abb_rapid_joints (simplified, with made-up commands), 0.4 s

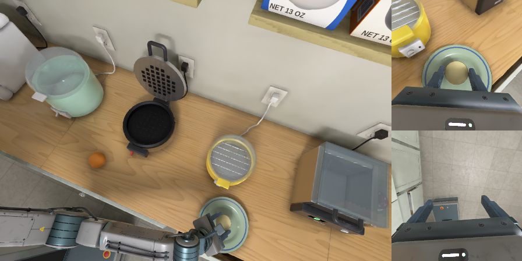R joints 48 0 68 0 -116 0, 725 -240 1084, 0 0 -100, 0 -100 0, 110. L joints 33 3 66 -23 -64 -141, 787 349 965, 55 40 -73, 58 -81 0, 54. Torso joints 918. Camera 664 351 1756, -4 39 -92, 98 17 3
T_ROB_R: MoveAbsJ [47.8,0.0,68.0,-0.1,-115.7,0.0], v10, fine, tool0;
T_ROB_R: g_MoveTo 110.0;
T_ROB_L: MoveAbsJ [32.9,2.6,66.0,-23.5,-63.6,-141.5], v10, fine, tool0;
T_ROB_L: g_MoveTo 54.2;
Set_torso [918.0];

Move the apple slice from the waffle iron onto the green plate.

T_ROB_L: MoveAbsJ [33.2,2.4,64.4,-23.8,-62.6,-140.9], v20, fine, tool0;
T_ROB_L: g_MoveTo 53.4;
